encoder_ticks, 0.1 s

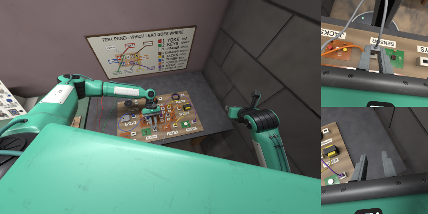R joints 0 35 -7 138 19 -86 -159, 499 -303 239, 70 0 -71, 10 -99 10, 30. L joints 64 37 -101 96 114 -75 -107, 380 111 76, -67 -28 -68, -39 92 1, 17. Torso joints 780. Base. Camera 122 13 737, 52 11 -85, 20 -98 0
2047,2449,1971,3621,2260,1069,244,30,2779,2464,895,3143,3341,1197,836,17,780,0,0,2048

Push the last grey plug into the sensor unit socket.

2047,2449,1971,3621,2260,1068,244,30,2783,2459,883,3138,3346,1206,831,0,779,0,0,2048
